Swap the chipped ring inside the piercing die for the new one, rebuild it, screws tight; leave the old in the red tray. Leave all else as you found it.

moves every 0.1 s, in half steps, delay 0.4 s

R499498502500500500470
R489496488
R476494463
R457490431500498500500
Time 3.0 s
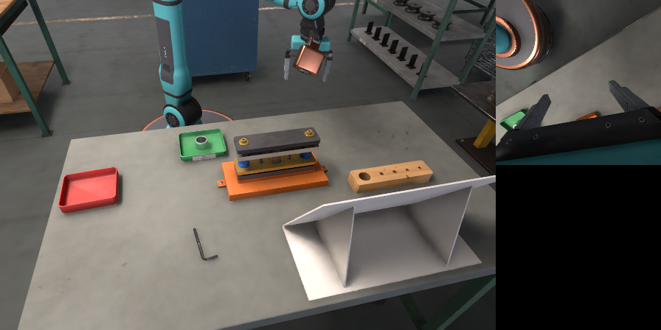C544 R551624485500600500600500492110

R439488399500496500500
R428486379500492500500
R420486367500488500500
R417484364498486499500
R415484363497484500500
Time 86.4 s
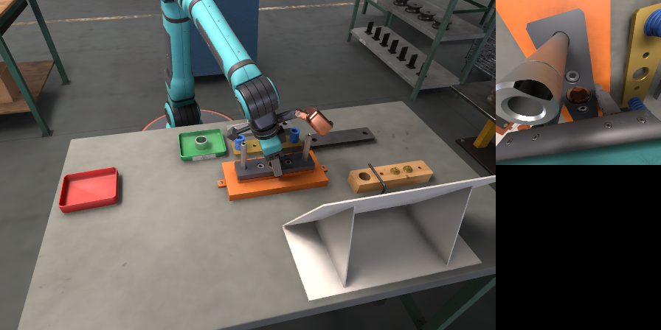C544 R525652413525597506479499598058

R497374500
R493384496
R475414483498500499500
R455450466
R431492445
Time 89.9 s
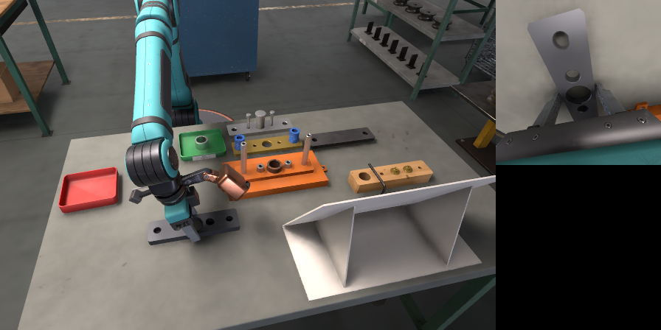C544 R473661368525597505479500598066

R586400578
R591402582
R592402583
R594402584
R598412588
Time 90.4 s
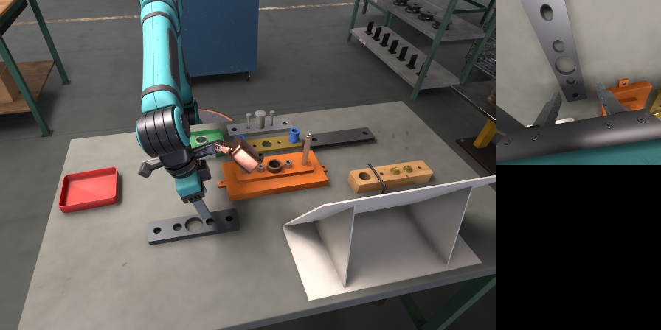C544 R481645376525597505479500598066

R601432594
R603468595
R601516594
R598554588
R592582583
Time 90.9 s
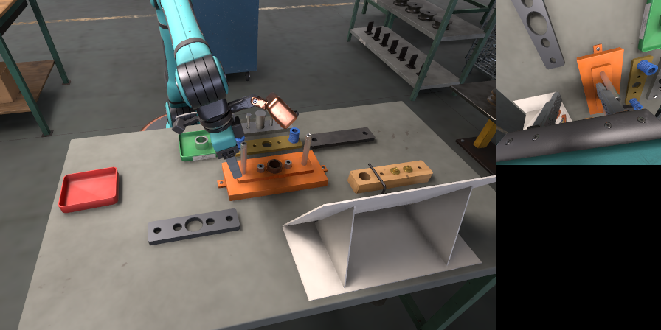C544 R499628391525597505479500598066

R579596571
R556606554
R534606535
R515594519
R506568508
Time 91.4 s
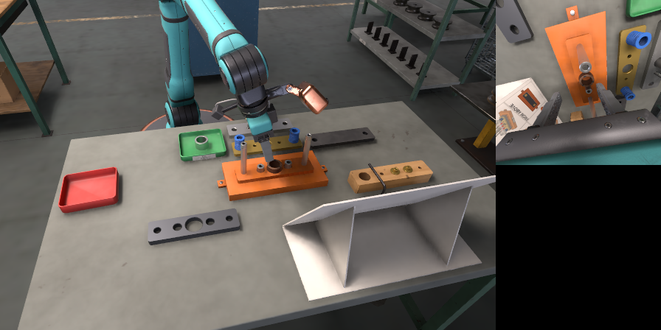C544 R519634407525597505479500598066

R502538504
R500516503
hold
hold
hold
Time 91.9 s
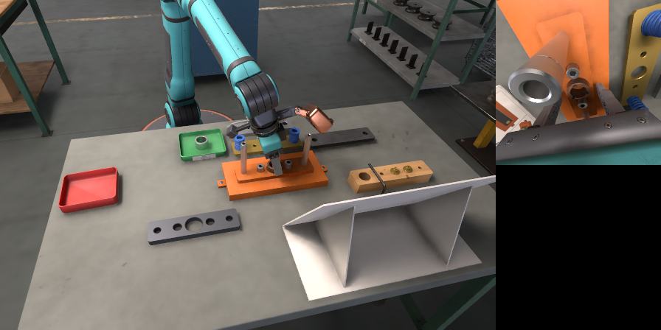C544 R525652413525597505479500598066

hold
R497498503500500500460
R497498503500500500460
R497496503500500500460
R499496502500500500460
R499496502500500500490
R499496502500500500490
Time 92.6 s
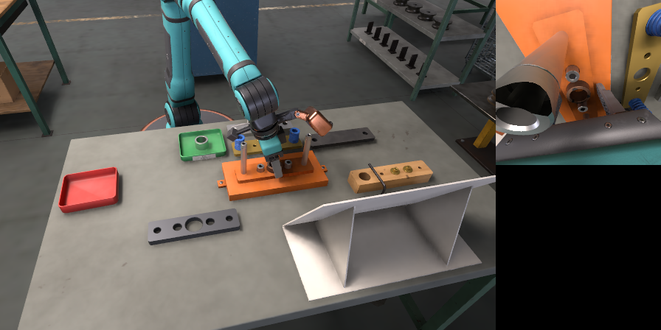C544 R525653413525597505479500598066

R499496502500500500490
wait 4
R497478503
R497456503
R493418502
R484386500
R461370496
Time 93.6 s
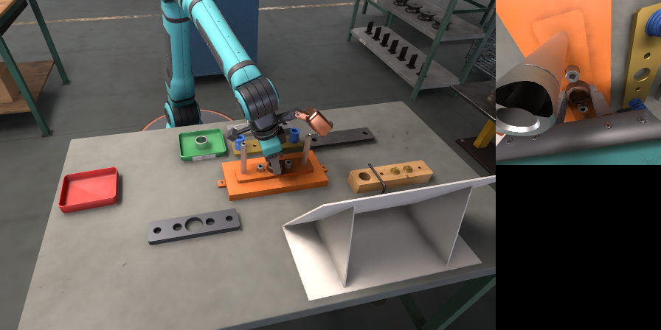C544 R525653413525597506479500598041

R436368492
R411376489
R391388488
R374420486
R360456484
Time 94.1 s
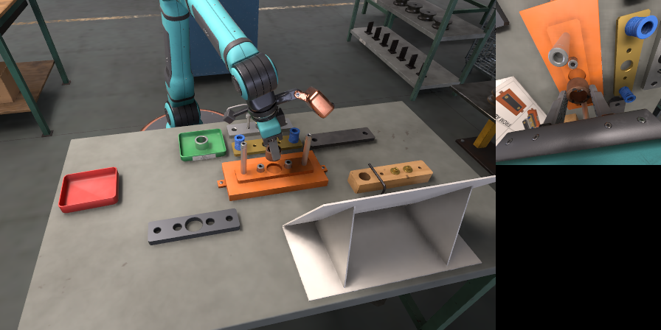C544 R522637413525597505479500598041

R351492482500500500500
R347514481
R347530481
R347536481
R346542482
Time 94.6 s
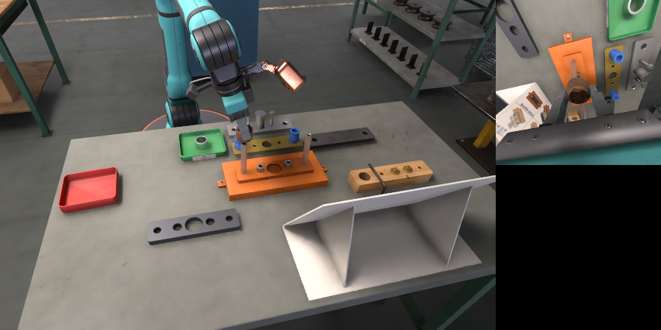C544 R501620410526597505479500598041

R346542482
R346542482
R347542481
R347542481
R347544481
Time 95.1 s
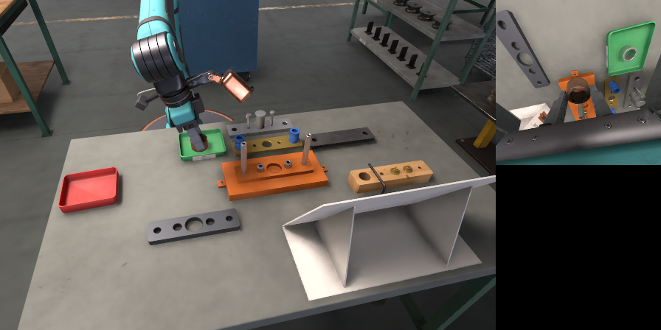C544 R472626406526596506479500598041

R347544481
R347544481
R347544481
R347542481
R348542482
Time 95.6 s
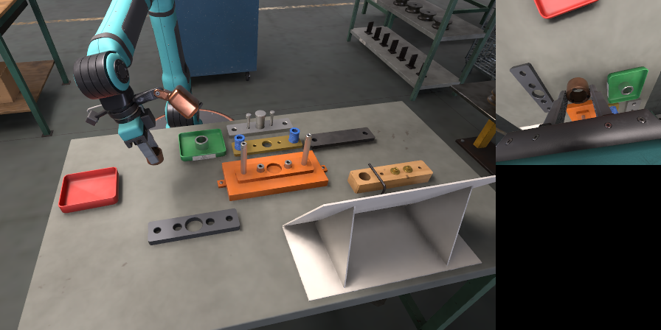C544 R444634402526596505479500598041

R353542480
R373536485
R397530487
R434518493
hold
